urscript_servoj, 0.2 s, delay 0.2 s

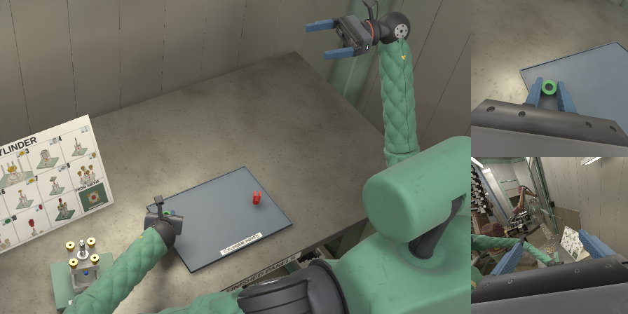R joints 42 18 1 111 -79 86 -24, 731 -159 681, 7 99 -7, 100 -8 -6, 110. L joints 32 46 -66 97 5 -28 -126, 796 196 25, 75 -35 -56, -42 -91 0, 28. Torso joints 832. Base. Camera -383 644 1656, 60 -33 -73, -37 -92 12
servoj([0.7378, 0.3098, 0.0097, 1.9416, -1.3756, 1.4984, -0.4178]) # right
rq_move(0) # right
servoj([0.5572, 0.7975, -1.1456, 1.7007, 0.0867, -0.4969, -2.2024]) # left
rq_move(190) # left
set_torso([0.832])
set_base([0.000, 0.000, 0.0000])

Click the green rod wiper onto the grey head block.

servoj([0.5651, 0.8083, -1.1473, 1.7207, 0.0964, -0.5124, -2.2000]) # left
rq_move(255) # left
set_base([0.000, 0.000, -0.0001])
